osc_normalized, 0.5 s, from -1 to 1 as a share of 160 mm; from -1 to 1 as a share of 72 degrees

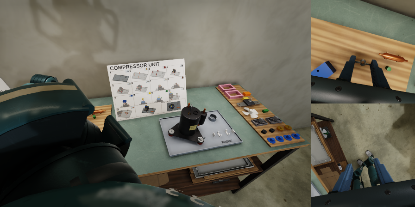R 366 -329 278, -1 0 -100, -57 -82 1, 48. L 83 719 94, 16 30 -94, 88 -48 -1, 35. Base. Head 48 41. Camera 85 63 555, 50 56 -66, 75 -67 0

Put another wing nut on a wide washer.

[0.000, 0.000, 0.000, 0.000, 0.000, 0.000, 0.13, 0.318, -0.281, 0.108, 0.001, -0.004, -0.290, 1.00, 0.000, 0.000, 0.000, 0.000, 0.000]
